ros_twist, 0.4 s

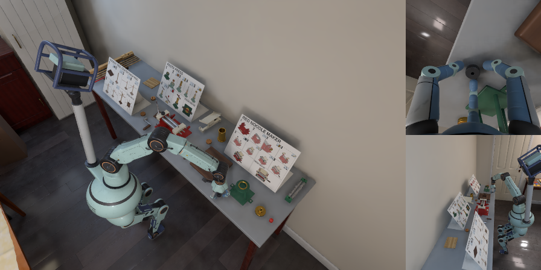R 302 -517 18, 0 0 -100, 100 -2 0, 42, tips 0 -29 147, 25 15 146, -25 15 147. Base. Camera -255 -983 1396, 45 47 -76, 71 -70 -2

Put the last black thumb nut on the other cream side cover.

twist: {linear: {x: 0.000, y: 0.000, z: 0.000}, angular: {x: 0.00, y: 0.00, z: 0.00}}
gripper: {position: 0.010}
thumb: {thumb_x: 0.000, thumb_y: 0.021, thumb_z: -0.004}
index: {index_x: -0.020, index_y: -0.013, index_z: -0.007}
middle: {middle_x: 0.020, middle_y: -0.013, middle_z: -0.007}
cmd_vel: {linear: {x: 0.000, y: 0.000}, angular: {z: 0.000}}
